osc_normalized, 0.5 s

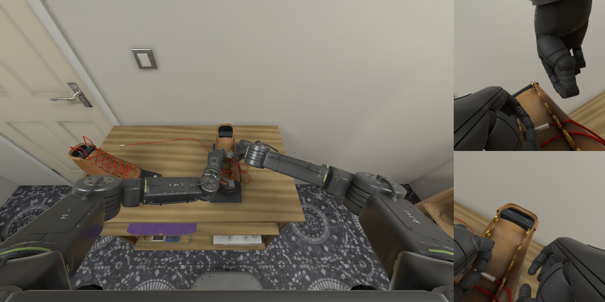R 584 -48 148, 17 26 -95, 98 -11 14, 7, tips 15 26 91, 15 53 92, 5 37 62, -8 33 55, -18 32 50. L 582 14 132, 64 -24 -73, -75 0 -66, 0, tips 14 -32 90, 16 -44 92, 6 -38 54, -9 -35 49, -18 -34 44. Base. Head 0 50. Camera 132 0 713, 64 0 -77, 0 -100 0

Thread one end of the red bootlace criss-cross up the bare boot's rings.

[-0.045, -0.092, 0.106, 0.093, 0.002, 0.013, 0.82, 0.000, 0.000, 0.000, 0.000, 0.000, 0.000, 0.000, 0.000, 0.000, 0.000, 0.000, 0.000, 0.000, 0.000, 0.000, -0.013, 0.074, 0.060, -0.016, -0.012, 0.058, 1.00, 0.000, 0.000, 0.000, 0.000, 0.000, 0.000, 0.000, 0.000, 0.000, 0.000, 0.000, 0.000, 0.000, 0.000, 0.000, 0.000, 0.000, 0.000, 0.000, 0.000]
